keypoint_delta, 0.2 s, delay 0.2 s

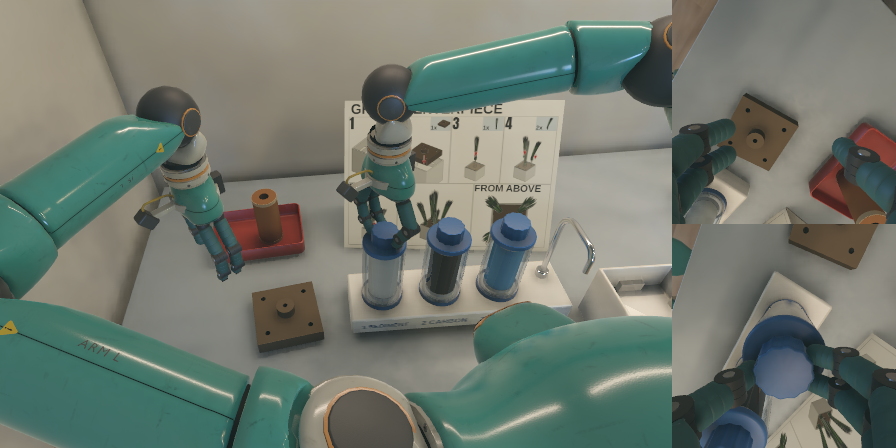R 61 509 513, 2 100 -1, -60 2 80, 32, tips 0 -26 145, 12 24 146, -12 22 146. L -207 509 478, 1 100 -1, -64 1 77, 73, tips 0 46 145, 12 -45 146, -12 -45 147. Base. Camera 710, -3 69 72, 100 4 0

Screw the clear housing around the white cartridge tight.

R498500501463501504534500495t500531486i500476492m500479492 L499501500498499504504499497t500500500i500500500m500500500 B500500500
